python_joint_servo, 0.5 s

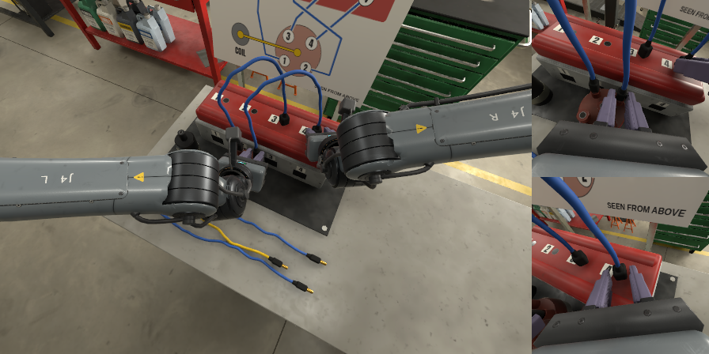R joints 119 36 -126 126 -64 -43 2, 547 -201 157, 78 -9 -62, -11 -99 0, 33. L joints 106 20 -111 119 -48 -43 -27, 517 -35 145, 71 -35 -61, -44 -90 0, 20. Torso joints 404. Base. Head -10 64. Camera 221 -11 637, 43 -8 -90, -17 -98 0
right.servo_j([2.073, 0.631, -2.197, 2.205, -1.110, -0.753, 0.027])
right.gripper.move(0.033)
left.servo_j([1.842, 0.346, -1.946, 2.073, -0.840, -0.758, -0.466])
left.gripper.move(0.020)
torso.move(0.404)
base.move(0.000, 0.000, 0.000)
head.move(-0.175, 1.116)

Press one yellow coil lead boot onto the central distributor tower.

right.servo_j([2.164, 0.604, -2.171, 2.352, -1.254, -0.682, 0.233])
left.servo_j([1.916, 0.378, -1.925, 2.189, -0.933, -0.737, -0.367])
torso.move(0.403)
head.move(-0.177, 1.116)
